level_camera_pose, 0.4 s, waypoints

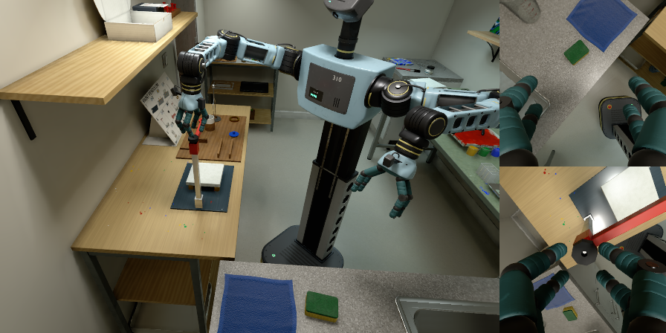R -180 507 872, -6 100 -5, 57 8 82, 33, tips 18 -25 131, 19 25 131, -19 24 131, -19 -25 131. L 353 512 549, -34 91 -25, -60 0 80, 99, tips 19 58 131, 19 -57 131, -19 -58 131, -19 58 131. Base. Camera 886, 2 60 80, 100 -4 0
R455627468494600495557508582033t500500500i500500500m500500500r500500500 L588628387466591475440500580099t500500500i500500500m500500500r500500500 B500500500

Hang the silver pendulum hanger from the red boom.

R455621468477594476553533578034 L588628387466591474440500580100r500501500
